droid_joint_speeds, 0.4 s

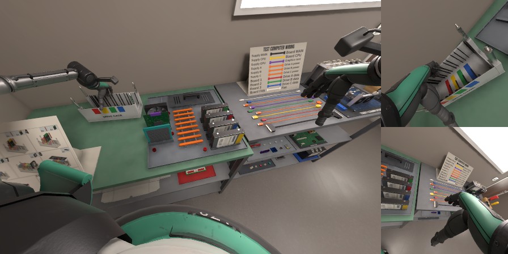R joints 123 72 -107 127 -104 73 -123, 439 -223 330, 0 1 -100, 100 1 0, 96, tips 15 -12 123, 21 106 124, 4 106 125, -13 107 122, -28 104 102. L joints 102 79 -119 78 66 -49 35, 478 611 131, -17 17 -97, -89 -44 8, 96, tips 15 36 106, 21 -127 109, 4 -112 123, -12 -112 119, -28 -112 97. Torso joints 360. Base. Head 17 49. Camera 87 22 563, 61 19 -77, 28 -96 -1

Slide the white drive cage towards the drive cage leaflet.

[0.00, 0.00, 0.00, 0.00, 0.00, 0.00, 0.00, 0.00, 0.000, 0.000, 0.000, 0.000, 0.000, 0.000, 0.000, 0.000, 0.000, 0.000, 0.000, 0.000, 0.000, 0.000, 0.000, 0.02, 0.04, 0.03, 0.04, 0.07, -0.12, -0.13, 0.00, 0.000, 0.000, 0.000, 0.000, 0.000, 0.000, 0.000, 0.036, 0.002, 0.000, 0.037, 0.002, 0.001, 0.029, 0.016, 0.000, 0.000, 0.000, 0.000, 0.00, 0.00]
